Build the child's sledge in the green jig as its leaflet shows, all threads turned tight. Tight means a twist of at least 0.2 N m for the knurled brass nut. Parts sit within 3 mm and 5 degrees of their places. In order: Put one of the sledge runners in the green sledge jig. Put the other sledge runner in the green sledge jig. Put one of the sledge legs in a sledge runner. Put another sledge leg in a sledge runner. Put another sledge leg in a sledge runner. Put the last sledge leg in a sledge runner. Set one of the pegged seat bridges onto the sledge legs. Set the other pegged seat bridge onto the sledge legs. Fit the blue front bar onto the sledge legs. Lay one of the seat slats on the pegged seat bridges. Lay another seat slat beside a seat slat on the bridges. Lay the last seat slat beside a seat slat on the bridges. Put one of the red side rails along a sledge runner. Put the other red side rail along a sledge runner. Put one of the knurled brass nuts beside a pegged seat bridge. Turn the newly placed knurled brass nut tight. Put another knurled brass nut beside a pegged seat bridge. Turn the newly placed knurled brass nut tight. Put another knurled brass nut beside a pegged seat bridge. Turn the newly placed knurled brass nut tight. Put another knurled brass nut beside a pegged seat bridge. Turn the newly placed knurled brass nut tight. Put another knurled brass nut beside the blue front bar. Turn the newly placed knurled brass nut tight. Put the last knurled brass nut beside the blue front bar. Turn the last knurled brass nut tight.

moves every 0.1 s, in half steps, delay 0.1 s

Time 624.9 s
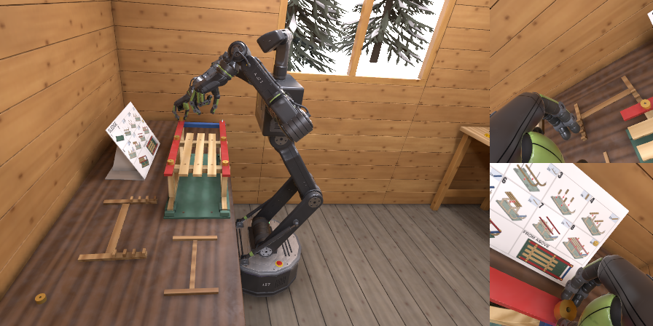C529 R422653647500600500401501516019t514530624i524563625m506564625r490542556l478542551e479588715 L473589500500600500596500528033t516477624i524429626m507429625r490460566l479461560e549586475

R500498500503620501500
R500498500503622501500e443502401
R501498502502622499500e457482401
R501498502501620497500e468472404
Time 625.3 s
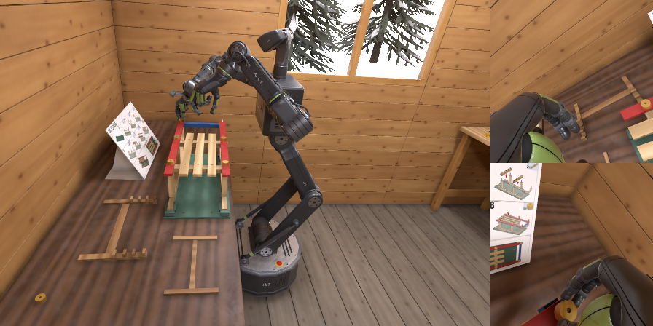C529 R422653647499600499448500586018t513530624i524563625m505564625r490542556l478542551e466587696 L473589499500600500596500528033t516477624i524429626m507429625r490460566l479461560e549586475

R501498502502622499500t503509498i499497499m500496499r500501500e476472407
R502498504502622499500t501502500i500499500m500499500r500501500e483482421
R502498504500608500500t500498500i500501500m500501500r500499500e489492440
R501498502499562498500t500496500i500504500m500503500r500499500
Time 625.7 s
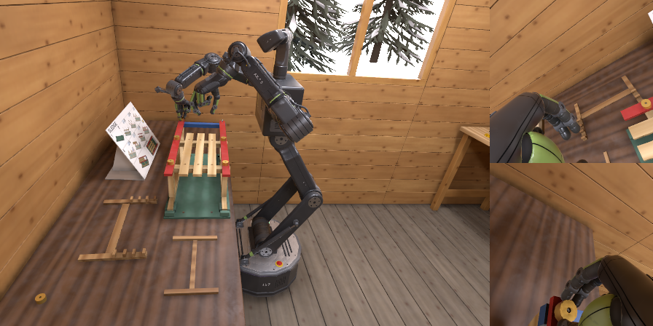C529 R422653647499600501533500594020t512529625i524563625m505565626r490543556l478542551e461582678 L473589499500600500596500528033t516477624i524429626m507429625r490460566l479461560e549586475

R503498501499520498500t501494500i500506500m500505500r500499501l500500501
Rt502495500i500507500m500505500r500500503l500499504
Rt502497500i500503501m501503500r500499504l500499503
Rt501500500r500499507l501498505
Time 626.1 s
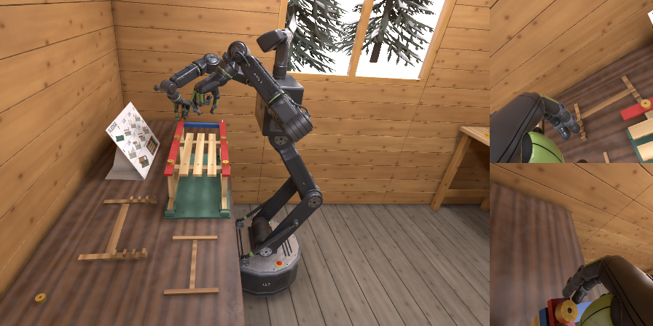C529 R421653648500600500549500587032t514523625i524570625m505570626r490542558l478541553e460582675 L473589499500600500596500528033t516477624i524429626m507429625r490460566l479461560e549586475

Rt501501500i500499500m501499500l500499503
R501498502500466500500r500500504l500500503
R501498502499418498500l500500502
R504498503497388499500r500500502l501499503e519462540
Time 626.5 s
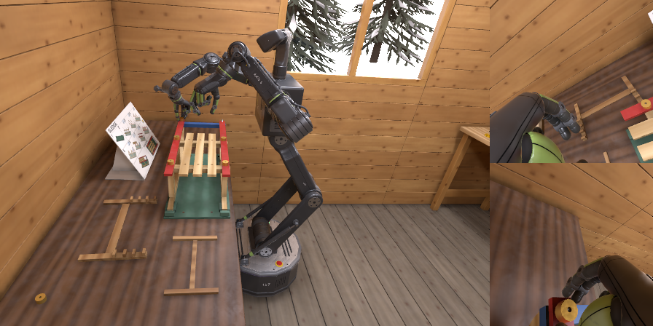C529 R421653647500600500532500595031t515524625i524569625m507570626r491541564l478540557e461581675 L473589499500600500596500528033t516477624i524429626m507429625r490460566l479461560e549586475

R504498503498380501500l501499502
R504496503500380500500
R503498501500382500500
R503498501500380500500e540504594
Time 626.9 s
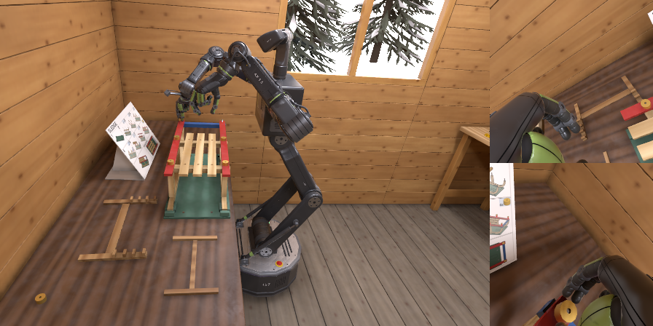C529 R422653647500600500448500585031t515524625i524569625m507570626r491541566l479539559e465574686 L473589499500600500596500528033t516477624i524429626m507429625r490460566l479461560e549586475

R503498501498380501500
R503498501497384499500e555534604
R504498503498386501500
R503498505498396501500
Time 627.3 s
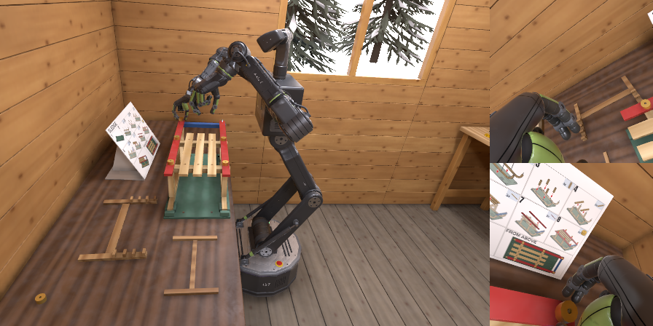C529 R422653647501600500401501515031t515524625i524569625m507570626r491541566l479539559e475577707 L473589499500600500596500528033t516477624i524429626m507429625r490460566l479461560e549586475

R502496504498412501500
R501498502497424499500
R501500502497428499500
R500498504498432501500
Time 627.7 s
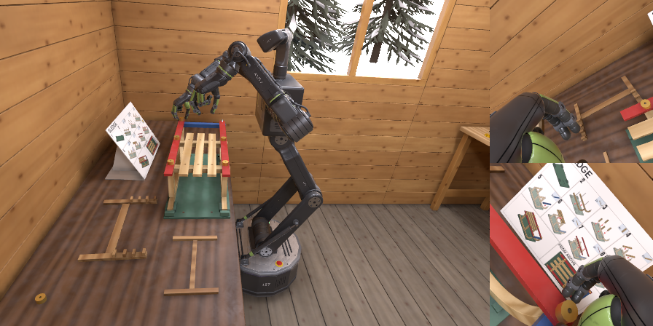C529 R423653647501600500412501452031t515524625i524569625m507570626r491541566l479539559e484582719 L473589499500600500596500528033t516477624i524429626m507429625r490460566l479461560e549586475

R500498504498436501500e504532512
R499496503498438501500
R500500504500434500500
R502498504500426500500
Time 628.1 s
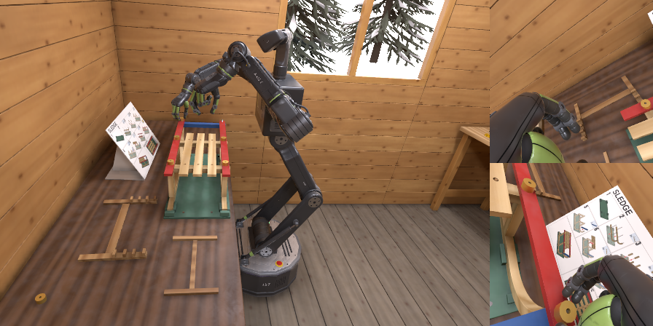C529 R422653647500600500444500417031t515524625i524569625m507570626r491541566l479539559e486587722 L473589499500600500596500528033t516477624i524429626m507429625r490460566l479461560e549586475

R503500501500422500500
R503500501500414500500
R501500502500400500500
R501498502498388501500e435516424
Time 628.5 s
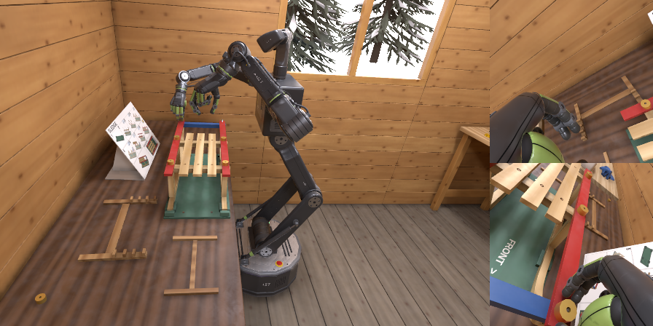C529 R422653648500600501501501400031t515524625i524569625m507570626r491541566l479539559e480594717 L473589499500600500596500528033t516477624i524429626m507429625r490460566l479461560e549586475

R501498502498382501500
R501498502500380500500
R503500501503380501500e445500391
R503498501503380501500t500506500i500495500m500494500
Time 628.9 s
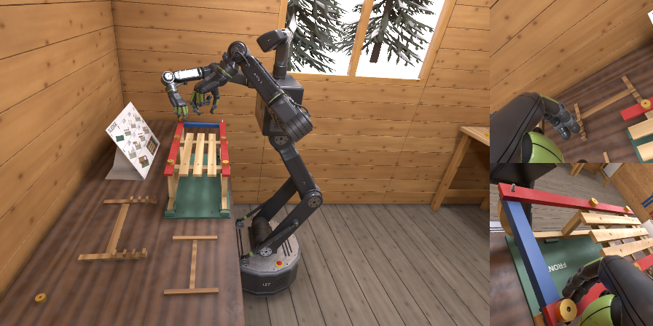C529 R422653648500600499577499436031t515524625i524569625m507570626r491541566l479539559e466598699 L473589499500600500596500528033t516477624i524429626m507429625r490460566l479461560e549586475

R502496504503380501500
R500498504503402501500t500506500i500495500m500494500e479492430
R500498504503448501500t500501500i500495500m500496500
Rt499505499i500499500m500498499
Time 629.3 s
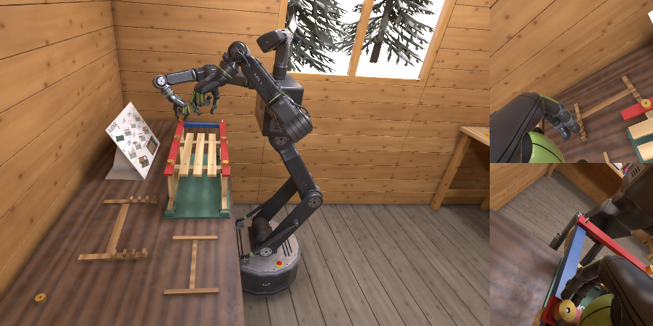C529 R422653647501600499600500506022t516528625i524564625m507564626r491541566l479539559e460597681 L473589499500600500596500528033t516477624i524429626m507429625r490460566l479461560e549586475

R502498504503498501500t500510497i499497499m499496498r499500497l500501498
Rt500511497l501500497
R502498504503522501500t500512497i499496499m500494498l501500497
R502498504501568502500t500511497r500500497l501500498
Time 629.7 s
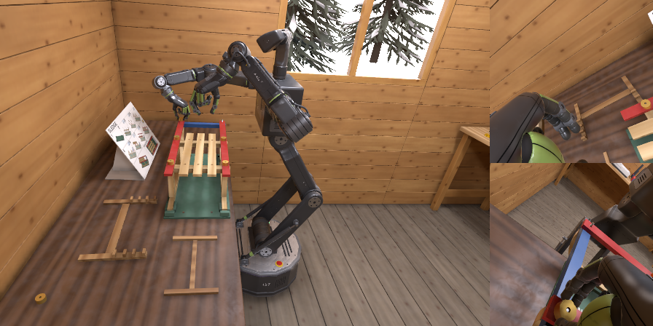C529 R422653648500600500600500507020t516529625i523564625m506564625r490540564l479539557e459596680 L473589499500600500596500528033t516477624i524429626m507429625r490460566l479461560e549586475

R504498503501604502500i500495499l501500498e523504569
R504498503498618501500r500500497l500500498
R504498503498620501500t501511497m499493497r500500497l500500498e544496601
R504498503500622500500t501513496m499492497l500500498
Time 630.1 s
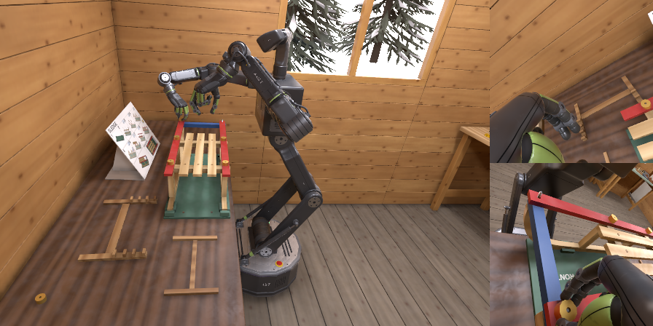C529 R422653648500600500578500437019t515529624i524563625m507564626r490540561l479539555e463597693 L473589499500600500596500528033t516477624i524429626m507429625r490460566l479461560e549586475

R503498501501620502500t502514496i499495498r500501497l500501498
R503498501499616503500l500501498e566484587
R503496501499610503500r500501498
R502496499498596501500r500501498l500501499
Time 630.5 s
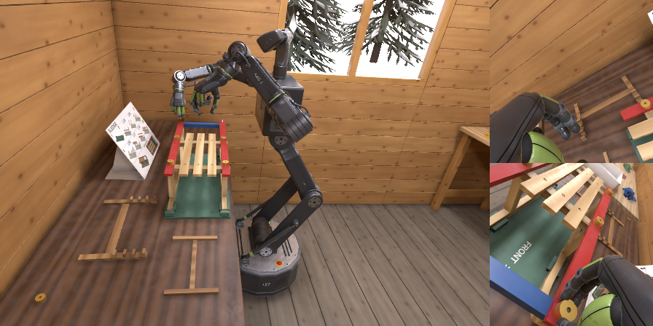C529 R422653648501600501502501400019t515530624i524563625m506564625r490541558l478540552e476595713 L473589499500600500596500528033t516477624i524429626m507429625r490460566l479461560e549586475

R502496499499582503500e536464531
R502496499499576503500
R502496499499570503500r500502499l500501499
R502496499498564501500
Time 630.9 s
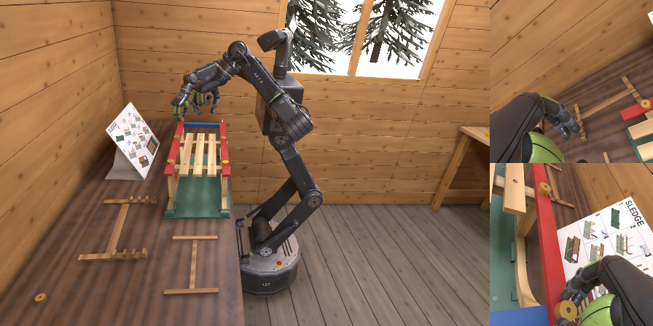C529 R422653647500600500445501417019t515529624i524562625m506563625r490542556l478541551e485588721 L473589499500600500596500528033t516477624i524429626m507429625r490460566l479461560e549586475

R502496499500562500500e500486496
R502498499500568500500e494512497
R502498499500576500500e485530492
R500496500500582500500
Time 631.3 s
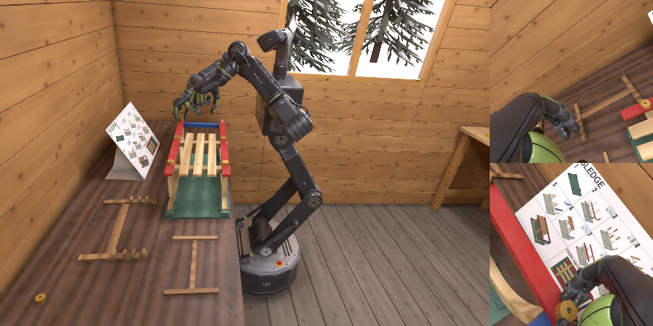C529 R422653647500600500412500452019t515530624i524562625m506564625r490543555l478542550e486586721 L473589499500600500596500528033t516477624i524429626m507429625r490460566l479461560e549586475

R500498500500590500500
R500498500502602499500
R500498500502614499500e434484417
R500498500503620501500
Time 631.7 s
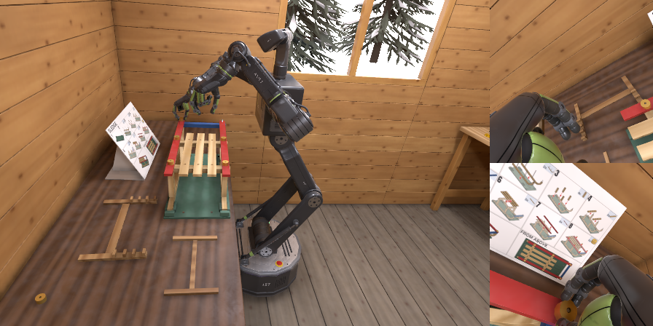C529 R422653647501600499402501519019t515529624i524562625m506563625r490543555l478542550e478588715 L473589500500600500596500528033t516477624i524429626m507429625r490460566l479461560e549586475

R501498502503620501500
R501498502502622499500t504514496m500492497e446510406
R501498502501622497500e457484401
R502498504501620497500e468464401
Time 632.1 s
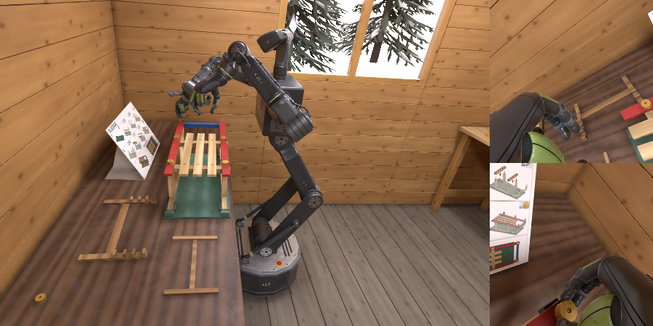C529 R422653647499600499452500588018t515529624i524562625m506563625r490543555l478542550e466588696 L473589499500600500596500528033t516477624i524429626m507429625r490460566l479461560e549586475

R502498504502622499500t502508498i499497499m500495498e478470410
R502498504502622499500t500501500i500499500m500499500e484484423
R501498502499600498500t499498500i500502500m500502500e489496445
R503498501499552498500t500496500i500504500m500504500
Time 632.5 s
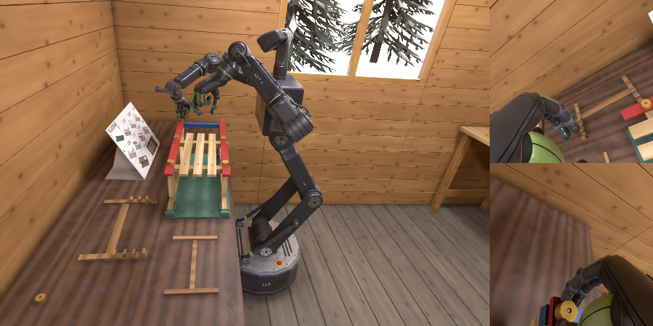C529 R421653648499600501536500593020t515529625i524562625m506565626r490543555l478542550e461582678 L473589499500600500596500528033t516477624i524429626m507429625r490460566l479461560e549586475

Rt500494500i500507500m500505499r500499502l500499501
Rt500496500m500504499r500498504l500499503
Rr500496505l501498506
Rm500501500r500498506l501499504
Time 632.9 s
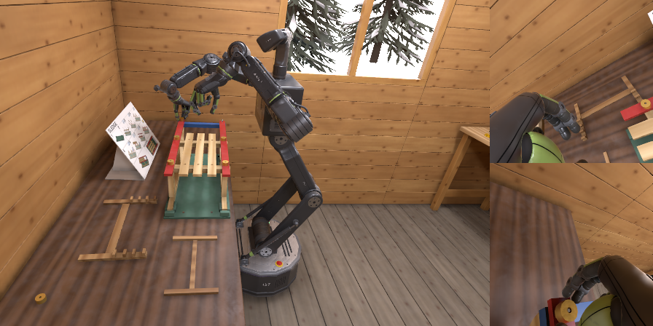C529 R422653647500600500548500588031t514524624i524569625m506570625r490542558l478541552e460582675 L473589499500600500596500528033t516477624i524429626m507429625r490460566l479461560e549586475

R501498502500496500500
R501498502500456500500l500500502
R501498502500410500500t501500500m500499500r500500502e513470525
R504496503500386500500r500500502
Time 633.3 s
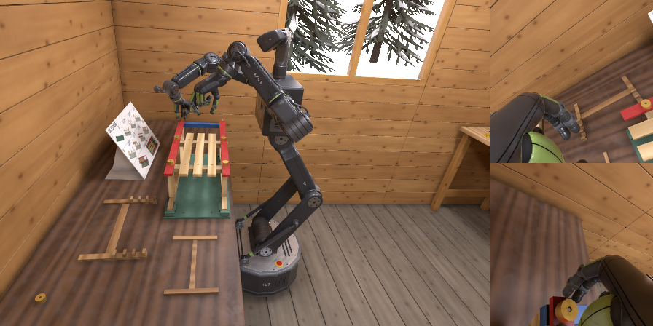C529 R421653647500600500528500596032t514523624i524569625m506571625r490540563l478540557e461581676 L473589499500600500596500528033t516477624i524429626m507429625r490460566l479461560e549586475

R504496503500382500500r500500502l500500502e525464552
R503498501499382498500r500500502
R503498501499382498500
R503498501497382499500l501499501e541510600
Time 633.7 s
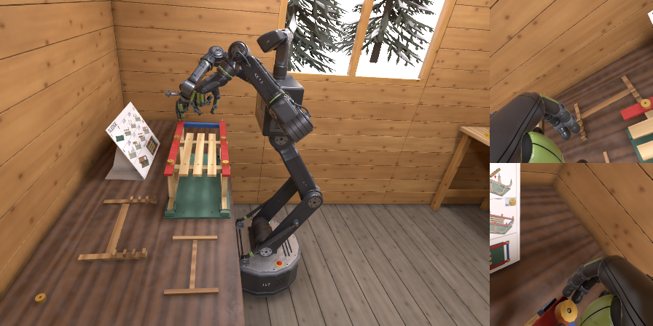C529 R422653647500600500444500583031t515523624i524570625m506570625r490540566l478540559e466574687 L473589499500600500596500528033t516477624i524429626m507429625r490460566l479461560e549586475

R504498503498380501500
R504498503498382501500e556540606
R504498503498386501500
R502498504498400501500
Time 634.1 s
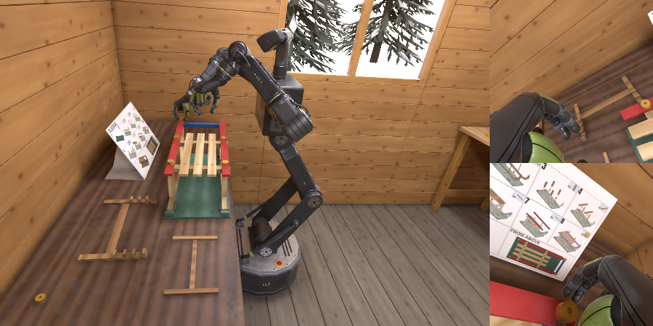C529 R422653647501600500401501510031t515523624i524570625m506570625r490540566l479539560e476578708 L473589499500600500596500528033t516477624i524429626m507429625r490460566l479461560e549586475

R502498504498416501500
R502498504497428499500e527504526
R500498504497432499500
R497498504498436501500
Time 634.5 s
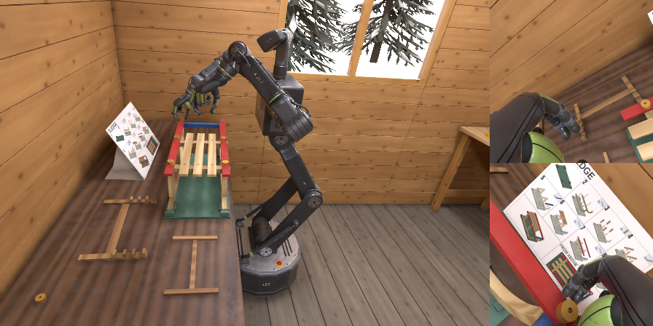C529 R423653647501600500413501450031t515523624i524570625m506570625r490540566l479539560e485582719 L473589499500600500596500528033t516477624i524429626m507429625r490460566l479461560e549586475

R499498503498436501500e502540512
R502498504500436500500
R503500505500432500500
R502498504500426500500
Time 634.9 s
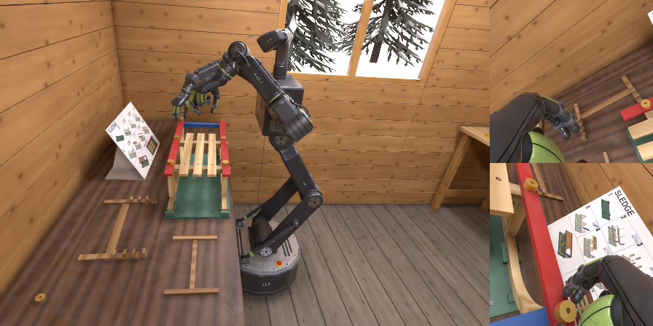C529 R422653647501600500445501416031t515523624i524570625m506570625r490540566l479539560e485588721 L473589499500600500596500528033t516477624i524429626m507429625r490460566l479461560e549586475

R503500501498422501500
R503500501498414501500
R501500502500398500500e444522441
R501498502500388500500
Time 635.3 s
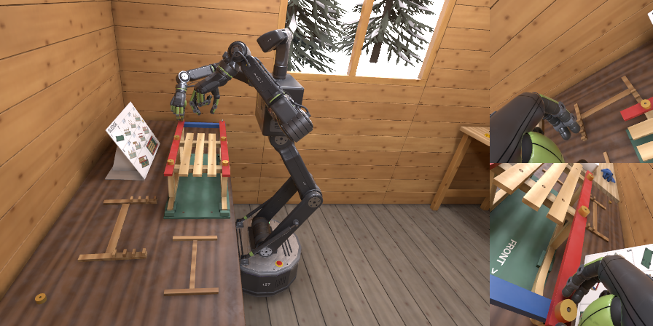C529 R422653648500600500503500400031t515523624i524570625m506570625r490540566l479539560e480595717 L473589499500600500596500528033t516477624i524429626m507429625r490460566l479461560e549586475

R500498500500382500500
R501498502500380500500e434504392
R501498502501378502500
R501498502503380501500t500505500i500491500m500496500
